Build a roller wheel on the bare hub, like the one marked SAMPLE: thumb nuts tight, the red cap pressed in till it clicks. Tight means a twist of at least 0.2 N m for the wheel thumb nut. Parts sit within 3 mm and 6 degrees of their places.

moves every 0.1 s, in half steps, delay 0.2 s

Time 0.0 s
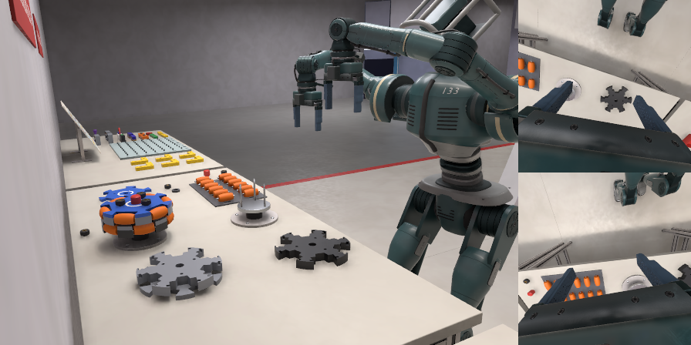C515 R539560628499600500551501414110e577502692 L556538555500600499551499414110e611501508

hold
R500506500 L500506500
R500520500e500518500 L500520500e500518500
R500536500e500536500 L500536500e500536500
R500540500e500544500 L500540500e500544502
R500532500e502536500 L500532500e500536502
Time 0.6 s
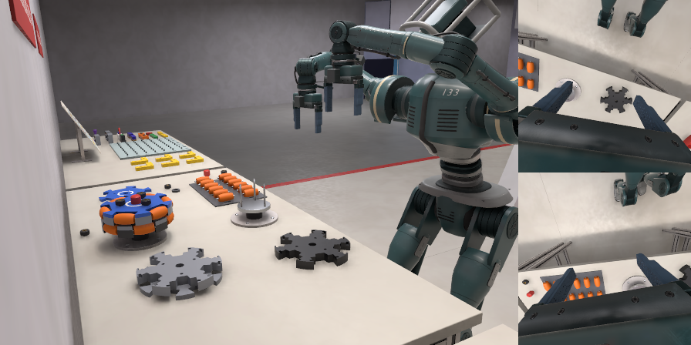C515 R539563628499600500551501414110e577503692 L556541555500600499551499414110e611502508

R500518500e502520500 L500518500e500520502
hold
hold
hold
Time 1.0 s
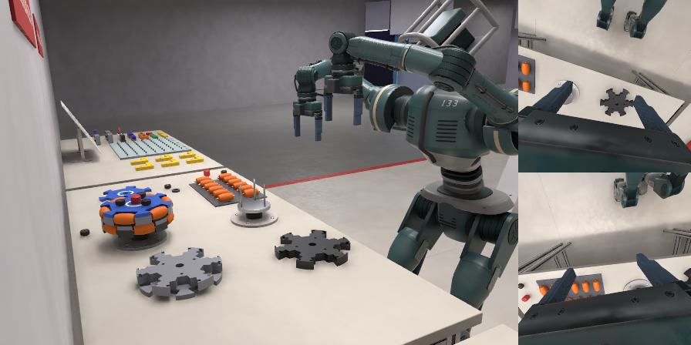C515 R539569628499600500551501414110e577511692 L556546555500600499551499414110e611510508

hold
hold
B504501497
B513502491
B525503482
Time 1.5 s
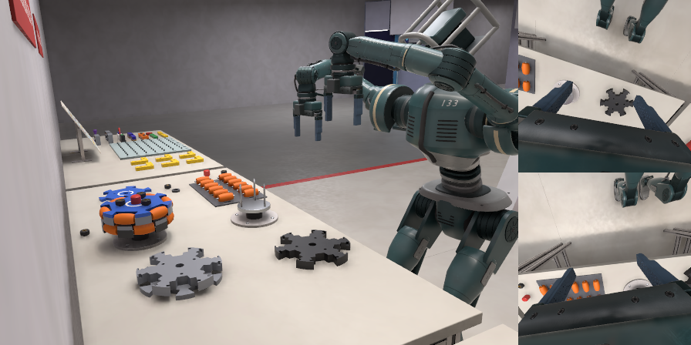C515 R539569628499600500551501414110e577511692 L556546555500600499551499414110e611510508

B538504474
B548505467
B556505462
B561505458
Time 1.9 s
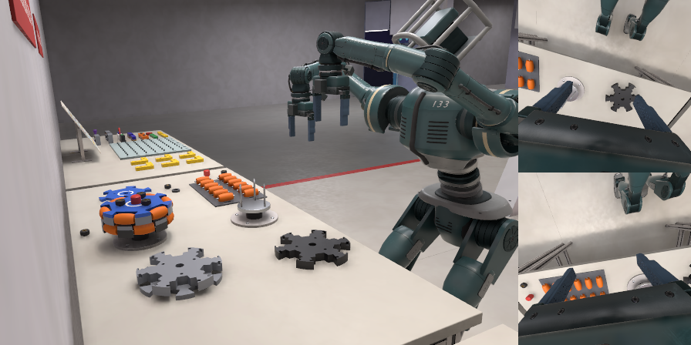C515 R531568627499600500546501411110e574511690 L545546554500600499546499411110e600510504

B565506455
B566506454
B565506455
B561506457
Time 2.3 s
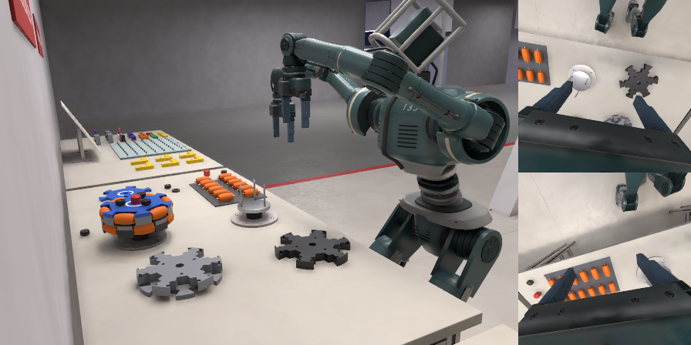C515 R515569627499600500534501406110e566511685 L519546553500600499534499406110e568510497

B555505461
B547504467
B537504474
B526503482
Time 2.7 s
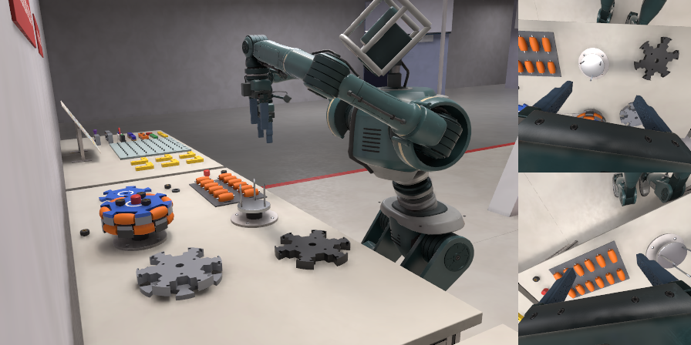C515 R499569629499600501523501403110e556511680 L494546555500600499523499403110e535510494

B514502490
hold
hold
hold
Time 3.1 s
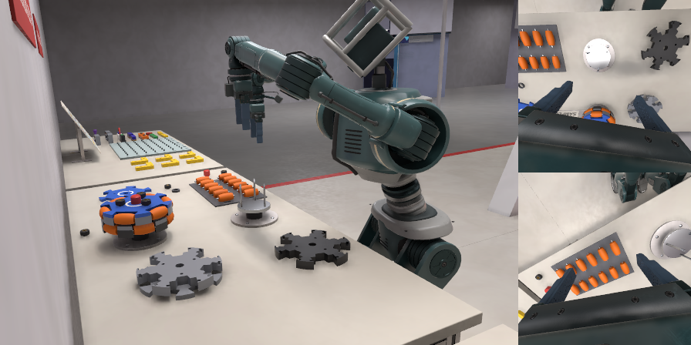C515 R493569631500600501518501402110e552511678 L484546557500600499518499402110e520510494

hold
hold
hold
hold
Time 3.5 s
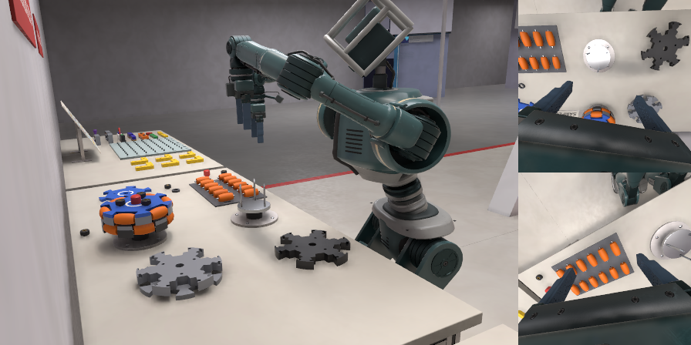C515 R494569631499600501518501402110e552511678 L485546557500600499518499402110e520510494

L508514489
L518530475
L533550454
L543566441502498500500
L550576433504498499500
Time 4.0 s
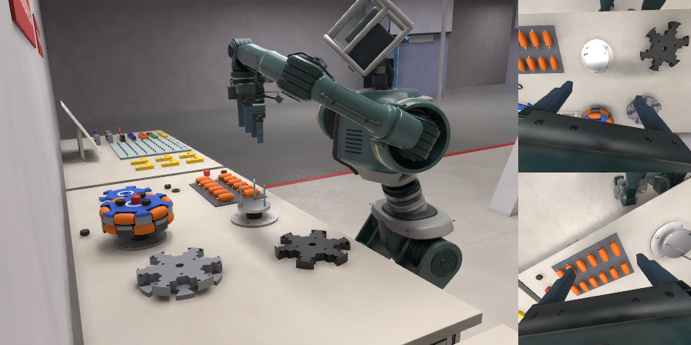C515 R494569631499600501518501402110e552511678 L487549555500600499518499402110e520511490

L552578433
L552578433502498500500
L550578433502498500500e529536414
L550578431504498499500e536536418
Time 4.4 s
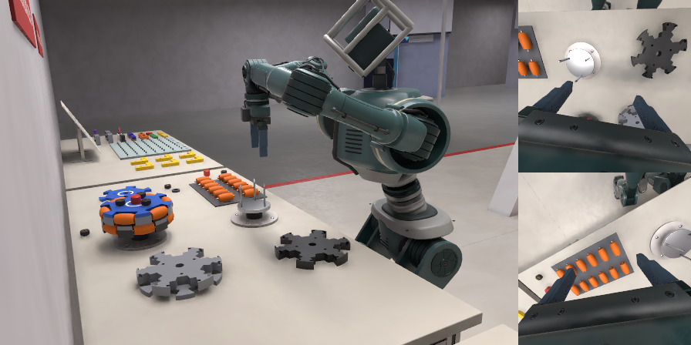C515 R494569631499600501518501402110e552511678 L497565541499600501519501402110e522518470

L552578431
L552578431502500500500
L550578431502498500500
L550578431504498499500
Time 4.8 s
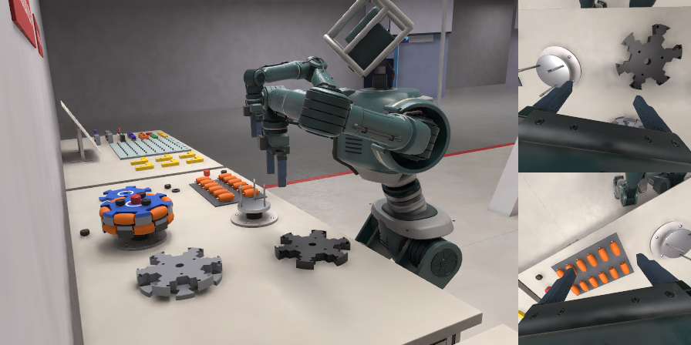C515 R494569631499600501518501402110e552511678 L508581527499600504520504402110e529526453

L552578433
L550576433
L545570438500498500500e569536451
L533552454
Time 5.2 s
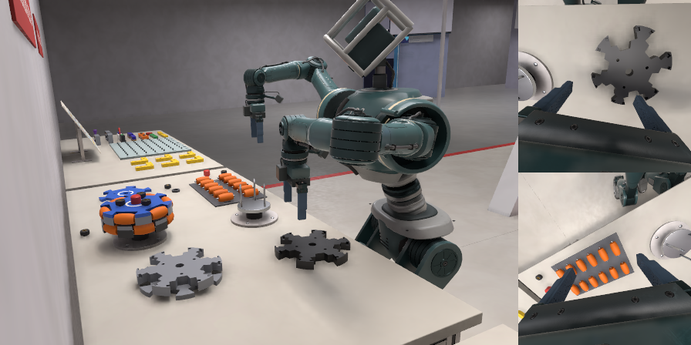C515 R494569631499600501518501402110e552511678 L519598512499600506521506402110e541537437

L522532472500500500500
L510516486
hold
hold
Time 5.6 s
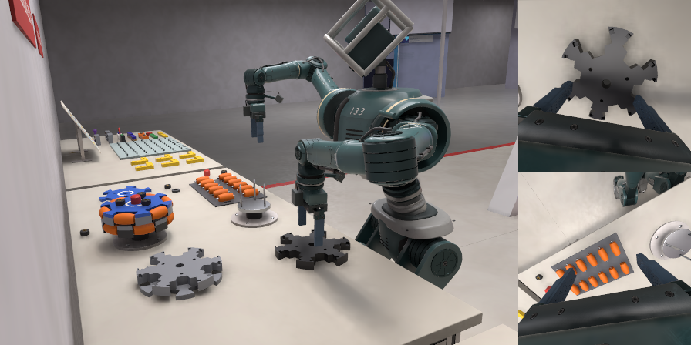C515 R494569631499600501518501402110e552511678 L527609503499600507521507403110e553543429

hold
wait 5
L503508504
L505516505500502500500
L505518505
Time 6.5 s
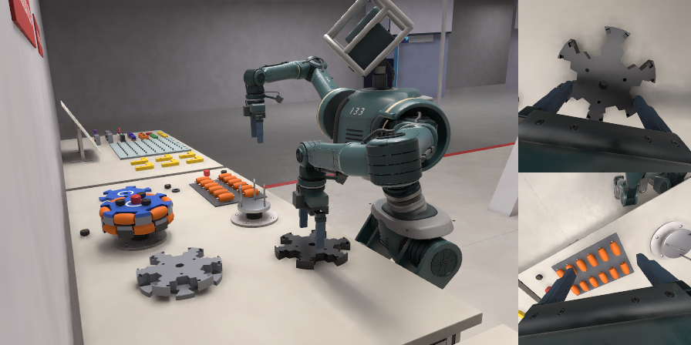C515 R494569631499600501518501402110e552511678 L527610502499600507521507403110e554543429

L503516504
L502510502
hold
hold
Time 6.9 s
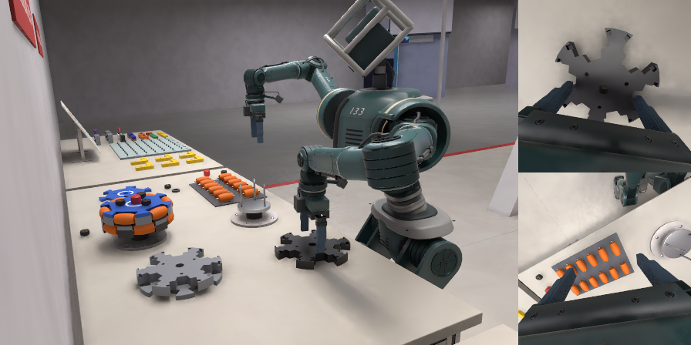C515 R494569631499600501518501402110e552511678 L528613503499600507520507402110e552545430

hold
L500502500
L500506500
L500508500498502500500
L500510500
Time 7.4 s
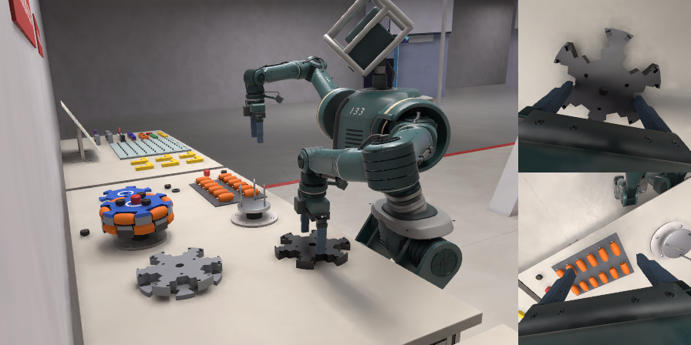C515 R494569631499600501518501402110e552511678 L528614503499600507520507402110e552546430

L500508502
L498506502
L498504502
L499504504
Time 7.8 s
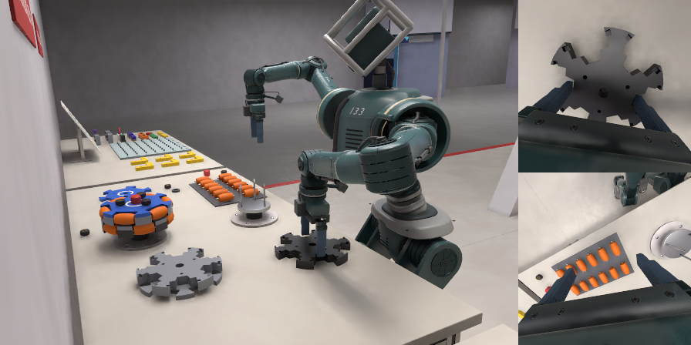C515 R494569631499600501518501402110e552511678 L528616503499600506519506402110e552546430

L501506504498500500500
L500508502496500501500
L500510500494500499500
L500510500494500499500
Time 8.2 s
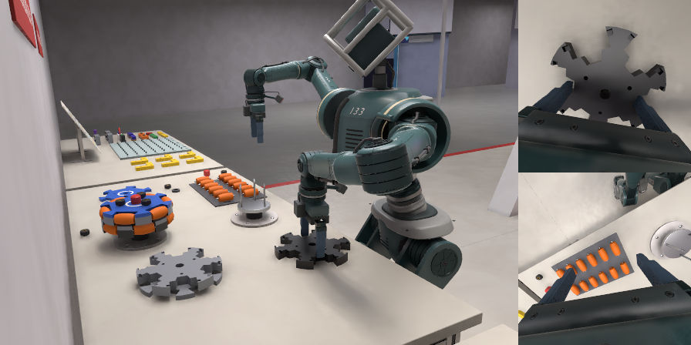C515 R494569631499600501518501402110e552511678 L528617504499600505520505402110e550547431

L500510498496500499500
L500510498496500499500
L500510498
L500510498498500500500
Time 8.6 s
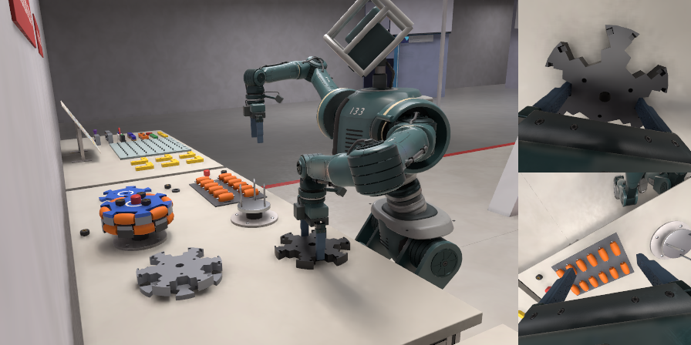C515 R494569631499600501518501402110e552511678 L528619504499600501519501402110e547548432

hold
hold
hold
L500502500500500500460
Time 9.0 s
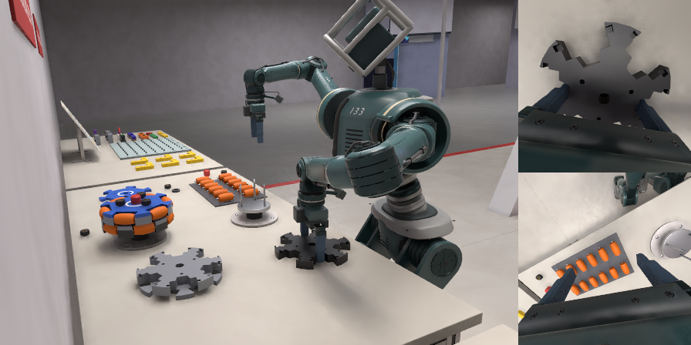C515 R494569631499600501518501402110e552511678 L528621503499600500520500402110e546548433

L500502500500500500460
L500500500500500500460
L500500500500500498490
L500500500500500498490
L500500500500500500490
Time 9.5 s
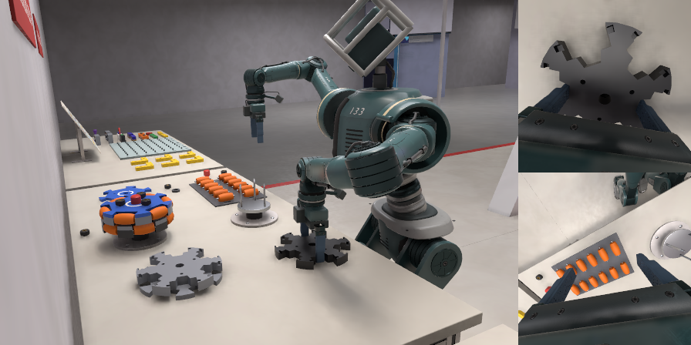C515 R494569631499600501518501402110e552511678 L528621504500600500520500402107e546549433

hold
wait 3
L502484502
L500466502
L494438511500496500500e493460505
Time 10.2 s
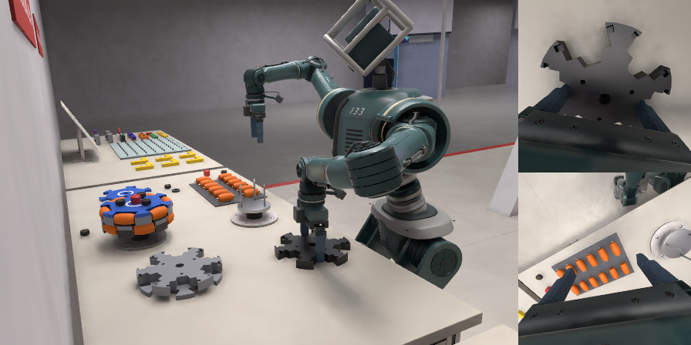C515 R494569631499600501518501402110e552511678 L528621504499600500520500402107e546549433

L487416520500494500500
L477410536500494500500
L471418549500492500500
L463430562500490500500
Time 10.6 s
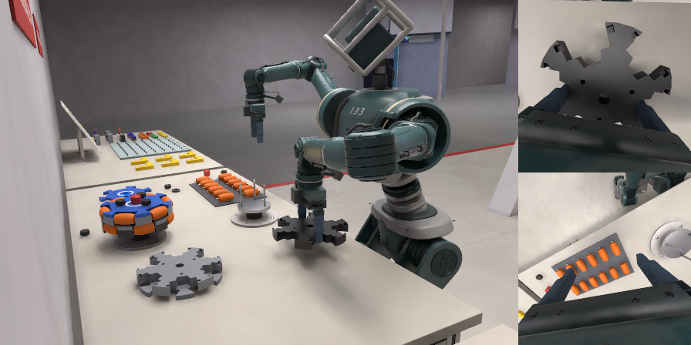C515 R494569631499600501518501402110e552511678 L526607506499600500522500403107e545542434

L458440571500490500500
L455450578500492500500
L452458580500490500500e443468578
L450466583502490500500e450472581
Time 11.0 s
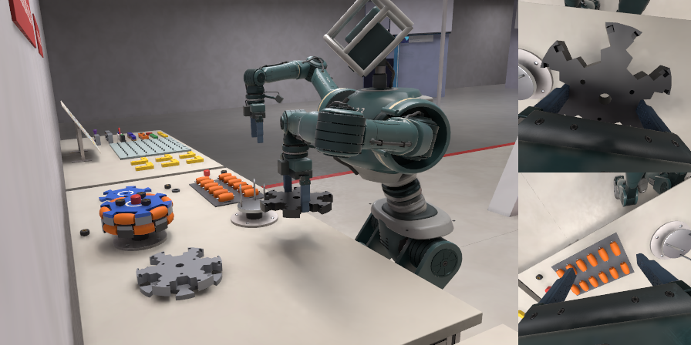C515 R494569631499600501518501402110e552511678 L518593520500600499529499404107e533533445

L450474583502490500500e456478580
L448480585500490502500
L448484585500490502500
L447490587502492502500
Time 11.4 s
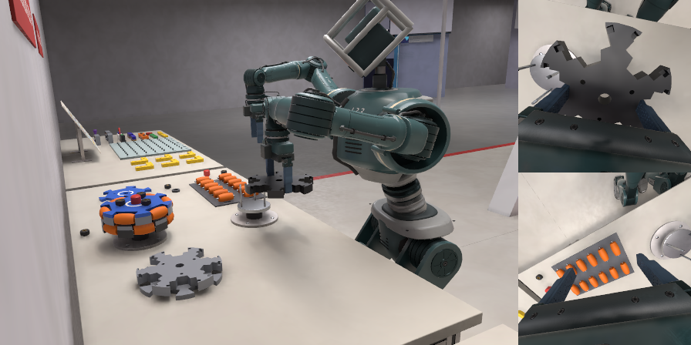C515 R494569631499600501518501402110e552511678 L508586537501600499536499407107e522527462

L447498585502492502500
L448506583
L452512578500496502500
L464518556
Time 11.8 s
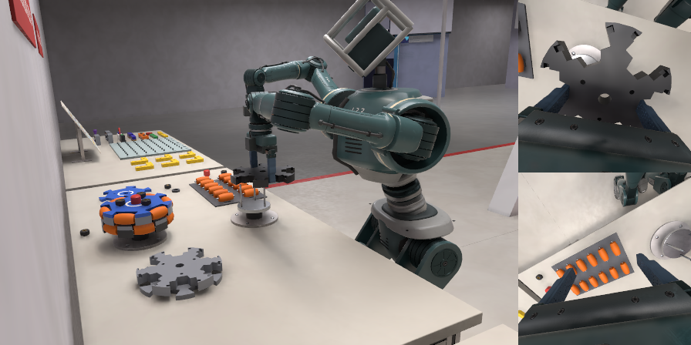C515 R494569631499600501518501402110e552511678 L496585556500600499542499409107e515527481

L480518529
L491512509
hold
hold
